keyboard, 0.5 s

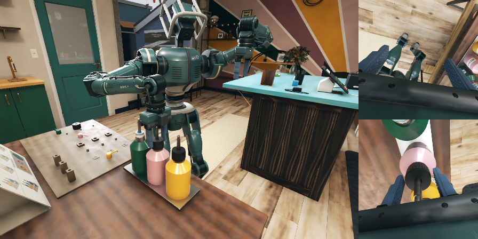R -77 322 571, 1 100 1, 65 -1 76, 57. L 289 113 827, 0 100 0, -61 0 -80, 110. Base. Camera 1307, 1 38 92, 100 -2 0

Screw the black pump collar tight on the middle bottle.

R> q6
